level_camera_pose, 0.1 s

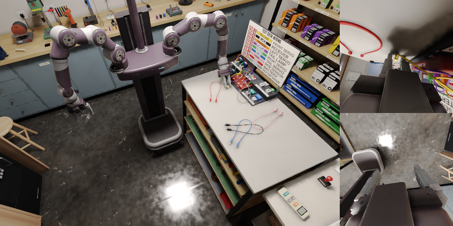R -613 857 702, 0 100 0, -93 0 -36, 94. L 361 959 1014, 18 70 -69, 96 2 27, 24. Base. Camera 978, -6 78 63, 100 8 0
R347714425500600500407500464094 L590740503518570431596502527024 B500500500

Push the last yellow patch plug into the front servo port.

L590740503518570431596501527024
